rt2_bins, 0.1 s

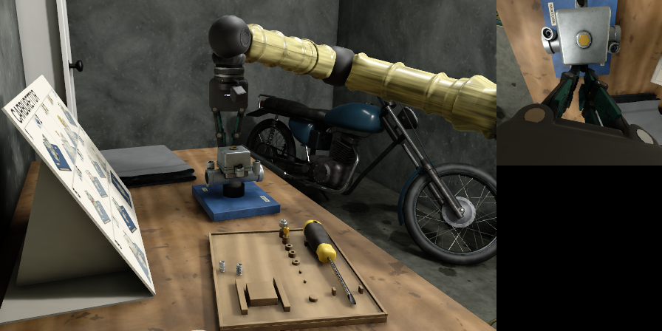R 715 -283 927, 1 0 -100, 100 -7 1, 11. Camera 746 655 1164, -8 -96 -28, -100 8 1

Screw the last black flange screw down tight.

0 131 128 128 128 128 164 227
